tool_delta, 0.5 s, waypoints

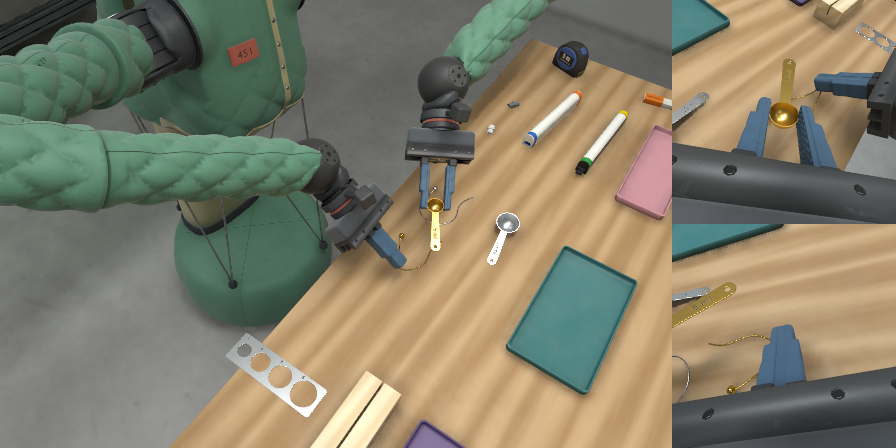R 107 740 507, 67 61 -43, -57 4 -82, 0. L 174 694 592, -8 54 -84, -100 0 9, 27. Camera 782, 1 79 62, 100 -1 0

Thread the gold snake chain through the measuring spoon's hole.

R555498458508498511501 L500501500500500500473
